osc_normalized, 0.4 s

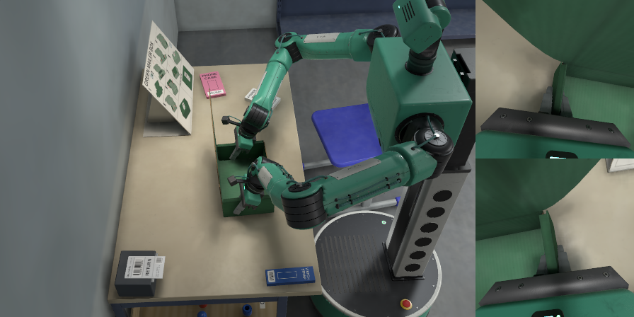R 607 -133 23, 43 2 -90, 6 -100 0, 13. L 599 130 35, 46 4 -89, 8 -100 0, 11. Base. Camera 593 1193 1441, 0 -68 -74, -100 3 -3

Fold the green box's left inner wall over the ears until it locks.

[0.000, -0.009, 0.061, -0.009, 0.049, -0.004, 0.83, 0.006, -0.010, 0.009, 0.014, -0.007, -0.010, 0.90, 0.000, 0.000, 0.000]
